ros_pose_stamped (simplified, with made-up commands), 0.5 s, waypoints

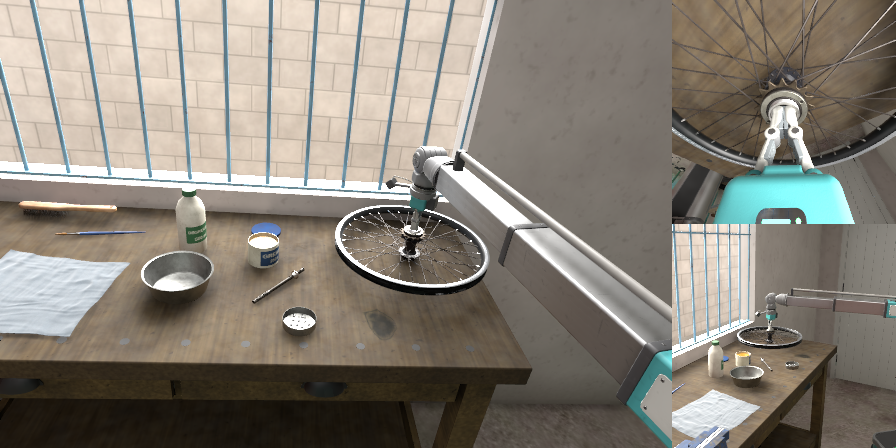R 943 -498 97, 2 2 -100, 26 -96 -1, 0. Camera 360 443 695, 59 -64 -49, -69 -71 9
pose: {position: {x: 0.9431, y: -0.4980, z: 0.0970}, orientation: {x: -0.991, y: -0.133, z: -0.013, w: 0.006}}
gripper: {position: 0.0000}

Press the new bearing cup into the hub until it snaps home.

pose: {position: {x: 0.9431, y: -0.4980, z: 0.0987}, orientation: {x: -0.989, y: -0.130, z: -0.065, w: 0.011}}
